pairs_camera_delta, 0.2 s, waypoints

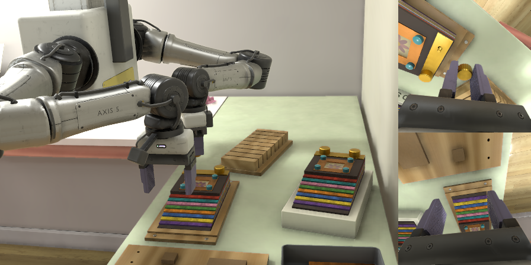R -56 98 952, 6 95 31, -97 -1 24, 70. L -10 41 1286, 6 95 31, -16 -29 94, 24. Base. Camera 524, -6 -95 -30

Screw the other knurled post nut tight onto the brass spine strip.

R: position x=+0 y=+0 z=+0 | L: position x=-6 y=+4 z=-31 rotation rx=-1.2 ry=-18.5 rz=-5.9 grip=-24
